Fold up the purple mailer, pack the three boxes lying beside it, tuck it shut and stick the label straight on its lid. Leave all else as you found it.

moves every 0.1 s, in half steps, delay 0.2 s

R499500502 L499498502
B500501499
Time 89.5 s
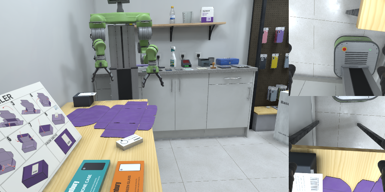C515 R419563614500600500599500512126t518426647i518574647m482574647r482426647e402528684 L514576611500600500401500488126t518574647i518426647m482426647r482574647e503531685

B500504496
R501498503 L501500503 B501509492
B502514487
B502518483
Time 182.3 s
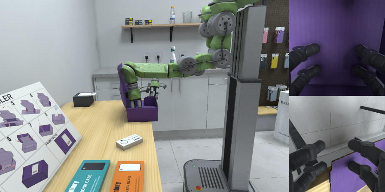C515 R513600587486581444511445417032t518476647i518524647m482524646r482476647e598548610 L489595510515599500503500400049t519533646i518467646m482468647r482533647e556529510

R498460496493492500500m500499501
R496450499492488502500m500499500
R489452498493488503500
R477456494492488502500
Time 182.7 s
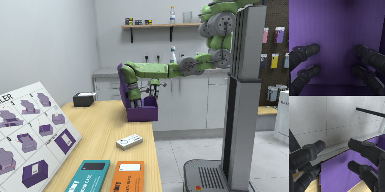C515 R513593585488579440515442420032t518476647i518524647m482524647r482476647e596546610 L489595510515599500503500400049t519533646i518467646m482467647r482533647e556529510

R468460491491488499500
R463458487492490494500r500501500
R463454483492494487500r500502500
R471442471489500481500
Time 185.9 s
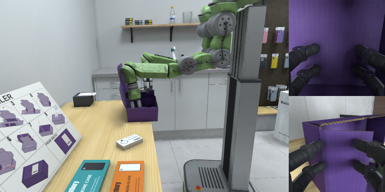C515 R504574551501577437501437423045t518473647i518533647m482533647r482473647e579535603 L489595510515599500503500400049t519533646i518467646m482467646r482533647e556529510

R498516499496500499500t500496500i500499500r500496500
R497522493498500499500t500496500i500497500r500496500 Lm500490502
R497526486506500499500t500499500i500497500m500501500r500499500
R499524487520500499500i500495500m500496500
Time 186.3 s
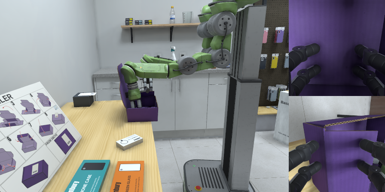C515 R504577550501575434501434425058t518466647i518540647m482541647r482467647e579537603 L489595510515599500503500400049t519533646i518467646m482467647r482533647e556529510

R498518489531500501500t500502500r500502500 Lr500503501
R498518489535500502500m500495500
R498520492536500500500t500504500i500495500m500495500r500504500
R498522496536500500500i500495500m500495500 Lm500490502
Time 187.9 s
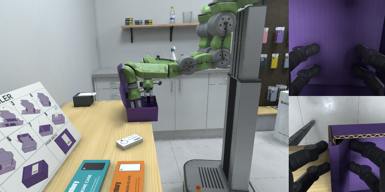C515 R504591550500600490501490400026t518481644i518523645m482523645r482483644e573533590 L489595510515599501503500400049t519533646i518467646m482467647r482533646e556529510

R498504506503500499500t500506498i500488497m500488497r500511497
Rt500506498i500486496m500487496r500511496 Lm500490502
R498502503i500485495m500485495r500512495 Lr500505502
R498500503t500506498i500484495m500484495r500513495
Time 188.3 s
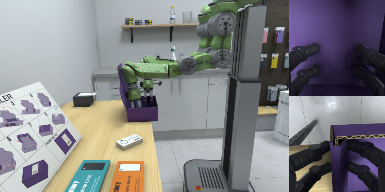C515 R504592551499600493501493400019t518486644i518521645m482521645r482486644e573533590 L489595510515599501503500400049t519533646i518467646m482466647r482532646e556529510

Rt500507497i500483494m500483494r500515494
R498500503t500508496i500482493m500482493r500516493 Lr500506502
Rt500509496i500481493m500481493r500517492
Rt500510496i500480492m500480492r500518492
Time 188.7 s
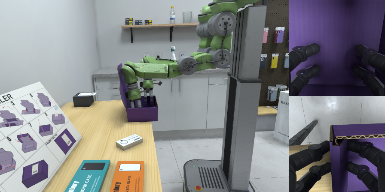C515 R504591551499600493501493400019t518486644i518521645m482520645r482486644e573533590 L489595510515599501503500400049t519533646i518467646m482466646r482532646e556529510

Ri500479492m500479492r500519491 Lm500491502
Rt500511495i500478491m500478491r500520490 Lr500507502
Rt500512494i500476490m500477490r500521489
Rt500513494i500475490m500476490r500523489
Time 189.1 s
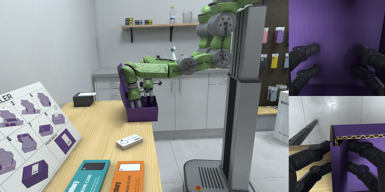C515 R504591551499600493501493400018t518487644i518520645m482520645r482487644e573533590 L489595510515599501503500400049t519533646i518467646m482466646r482532646e556529510

Ri500475489m500475489r500524488
Rt500514493i500476489r500524487 Lm500491502r500507502
Rt500513493r500524487 Lm500491502r500507502
R498494499t500512494i500484492m500484492r500523487
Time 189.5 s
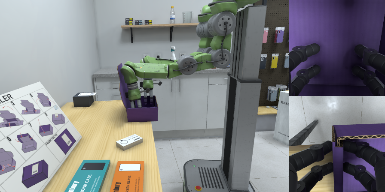C515 R504592552500600493501493400004t518491643i518511642m482511642r482491643e573533590 L489595510515599500502500400049t519533646i518467646m482467646r482533646e556529510

Rt500512493i500483491m500483491r500524486
R497492498t500513493i500481491m500481491
Ri500480490m500480490r500525485
R499494497t500514492i500479489m500479489r500526484
Rt500515491i500478488m500478488r500528482
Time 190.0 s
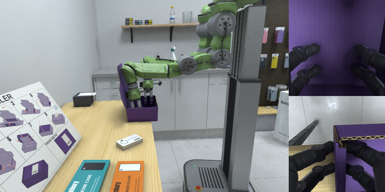C515 R504592552500600493501493400004t518491642i518511642m482511642r482491643e573533590 L489595510515599500502500400049t519533646i518467646m482467646r482533646e556529510

Rt500516491i500477488
Ri500476487m500476487r500529481
Rt500517490i500475486m500475486r500530480
Rt500518489i500474485m500475485r500531479 Lm500490502
Ri500474484m500474484r500532477
Rt500519488i500473483m500473483r500533476 Lm500489503
Rr500532477 Lt500501500i500498500m500488502r500508502
Rt500515492i500479488m500479488r500527483 L512502501501500503500t500502500m500487502r500509502
Rt500510495i500485493m500485493r500521488 L514468500500502514500t500499500i500501500m500492502r500505502
Rt500507497i500490496m500490495r500517491 L514428500508502520500t500493500i500507500m500508500r500492500
Rt500504498i500493497m500492497r500513493 L514398500520500521500t500488500i500512500m500510499r500488499
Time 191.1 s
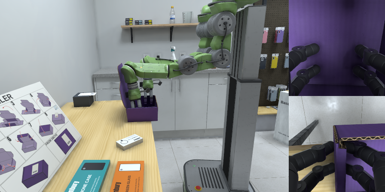C515 R503591552500600493501493400003t518491642i518511642m482511642r482492642e573533590 L490594510512599500502500400051t519534646i518466646m482460648r482538648e561530510

Rt500503499i500495499m500494498r500511495 L511416512527500513500t500488500i500512500m500511498r500487498
Rt500502499i500496499m500496499r500510496 L498452532533500505500t500490500i500511500m500511499r500487499
Rt500501499i500497499m500496499r500508496 L490476551536500500500t500495500i500505500m500513499r500489499
Rm500497498 L486482560536500500500t500497500i500504500m500512500r500495500
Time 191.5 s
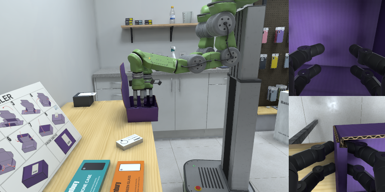C515 R504591551500600493501493400005t518491643i518512643m482512643r482492642e573533590 L491578511500599512501512401031t519523647i518476646m482468647r482528647e568526508

R499502502t500501500i500498499m500497499r500507497 L488484572537500503500m500505500r500496500
R502504501r500506497 L492482581537500503500i500501500m500501500r500499500
Rt500501500 L495482590535500502500t500495499i500506498m500505498r500493498
L493484597535500502500t500499500i500501500m500502500r500499500
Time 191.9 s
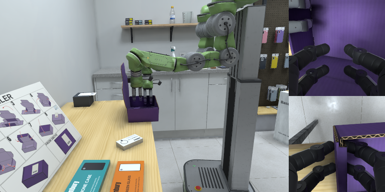C515 R503592551500600493501493400007t518490643i518513643m482514643r482492643e573533590 L488574527499591541501541409019t519517646i518482646m482481647r482519647e565524508

Rm500497499r500505498 L491486600532500502500t500501500
Rt500500499 L490488597529500503500i500498501
Rt500505499i500493499m500492498r500510497 L497492570521500502500
L501494532
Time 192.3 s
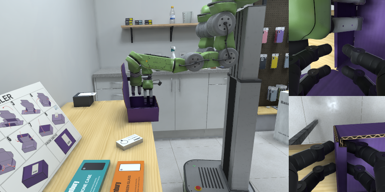C515 R504592551500600493501493400007t518490643i518513643m482514643r482492643e573533590 L486570548498579562500562421016t519516646i518484646m482483646r482516646e564525510

hold
Ri500493498r500510496
Ri500493497m500491497
hold
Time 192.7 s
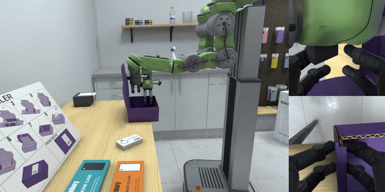C515 R504592551500600493501493400006t518491644i518513644m482514644r482493644e573533590 L485569555498575567500567425017t519517646i518484646m482483647r482517646e564526511

R503500502
R508500503m500492497
hold
hold
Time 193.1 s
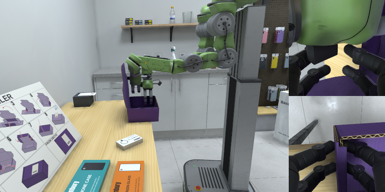C515 R504592551500600493501493400006t518491644i518513644m482514644r482493644e574533590 L485569555498574567500567426017t519517646i518484646m482483647r482517646e564526511

hold
Re497488501 L502516494500494500500e504498498
L502532489500490500500e512506496
Rr500510495e498496499 L504534491500492500500e511514498
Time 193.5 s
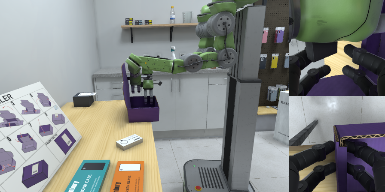C515 R504592552500600493501493400006t518491644i518513644m482514644r482493644e574532590 L485570554497574567501567426017t519517646i518484646m482483647r482517646e564526511

L506528494
L505520496
L507524497500500500500
L508528498t500504502r500505502
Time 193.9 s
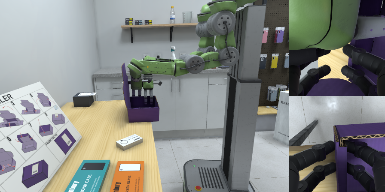C515 R504592552500600493501493400006t518491644i518513644m482514644r482493643e574532590 L485576552494574567504567426014t519513645i518484646m482483647r482513645e566528510

L508528498t500508503r500508503
L509526501t500511505r500512504
Lt500515506r500515505
Rm500491497 Lt500517507r500518506
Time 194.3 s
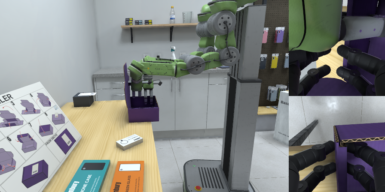C515 R504592552500600493501493400006t518491644i518513644m482514644r482493643e574532590 L485577551493574567503567426007t519507642i518484646m482483647r482507643e566529510

Lt500520507r500520506
Lt500522508r500521507
Lt500523507r500523507
Lt500525507r500524507
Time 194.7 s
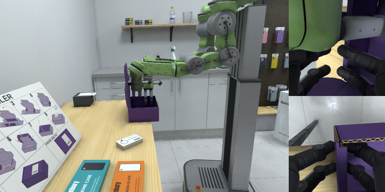C515 R504592552500600493501493400006t518492644i518513644m482514645r482493643e574532590 L485577551494574567503567426009t519508643i518484646m482483647r482509644e566529510

Rt500502499i500493497m500492496r500508496 L508522503t500525507r500525506
Rt500501500i500495498m500493497r500507497 L503494509499504497500t500526507r500526506
Rm500494498r500506498 L497468515499506497500t499527506r500526505
Rt501500500i500496498m500495498r500505498 L498462503r500521503
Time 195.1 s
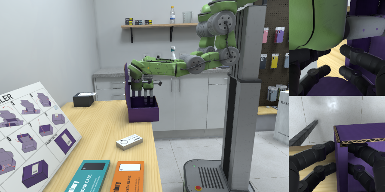C515 R504592552500600493501493400006t518492644i518513644m482514644r482493643e574532590 L485575552495574567503567426017t518517647i518484646m482483647r482517647e566528510

Rr500504498 L501466484499502502500r500511501
Ri500497499 L506472448491500503500t500498500r500490498
R502498501m500496499r500503499 L508474416481500504500t501490497i500493500m500494500r500489497
R492498502t499500500i500498499 L509476400473500504500t501488497r500489497
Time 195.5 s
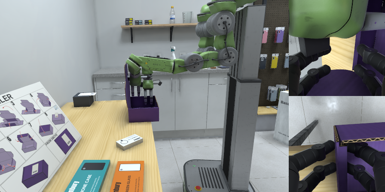C515 R504592552500600493501493400007t519491644i518514644m482514644r482492643e574532590 L485568548495576565502565424037t518536650i518484646m482483647r482534650e565524509

R478500500 L509480400471498504500t500491497
R460500499 L508490423476486496500t500501498i500492500m500492500r500503499
R445500499i500499500 L509500451483476486500t500509499i500488500m500488500r500510499
R441502499 L512506465486470481500t500515500i500484500m500484500r500515500
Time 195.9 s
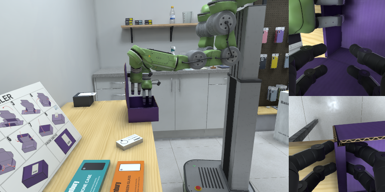C515 R499592551500600493501493400008t518490644i518513644m482515645r482493643e569530589 L486565528492587549505550413033t518525647i518476646m482476647r482524647e567521506

R443502498r500502499 L512504465486468481500t500517500i500482500m500482500r500518500
R457502500 L513504466488468482500t500517500i500482500m500481500r500519500
R473502501m500497499 L513504466489468483500t500518500i500481500m500481500r500519500
R487500501t500501500m500499500r500501500 L513504466488466485500t500518500i500481500m500481500r500519500
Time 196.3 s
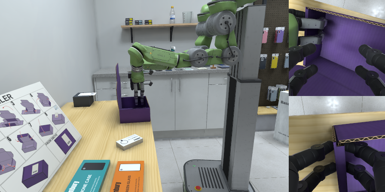C515 R487592551500600493501493400008t518490644i518513644m482515645r482493643e558525586 L488566519494592539531539413072t518545647i518456647m482456647r482544647e568519506

Rt500499500i500501500m500501500r500499500 L513504466486466486500t500514500i500485500m500485500r500515500
Rt500498500i500502500m500501500 L513504466487468487500
Rt500497500i500503500m500502500r500498500 L513504466487468487500r500504499
Rt500497500i500503500m500502500r500497500 L513506466486466488500
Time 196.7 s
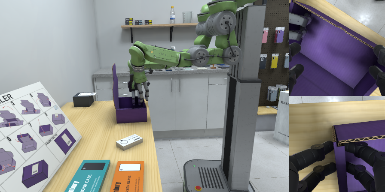C515 R485592551500600493501493400009t518489644i518514644m482516645r482492643e557524585 L491568511495595530556527422110t518563647i518437647m482437647r482563647e569518505

Rt500494500i500506500m500506500r500492501 L513506466488466489500
Rt500493501i500505501m500506501r500490502 L513504466487466491500
R503494502t500493502i500505502r500490503 L513502466487464491500
R503474502t500495502m500502501r500493502 L512504467487464491500
